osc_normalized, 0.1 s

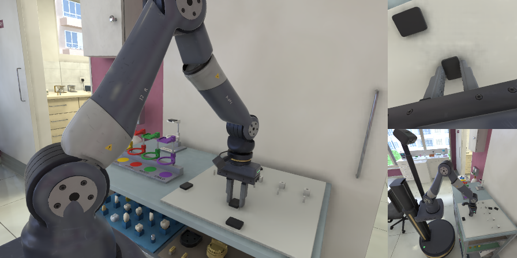R 461 -144 24, 0 0 -100, 0 100 0, 29. Base. Camera -121 -366 383, 81 53 -24, 55 -83 4

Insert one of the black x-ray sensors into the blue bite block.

[0.005, 0.000, 0.050, 0.000, 0.000, 0.000, 1.00, 0.000, 0.000, 0.000]
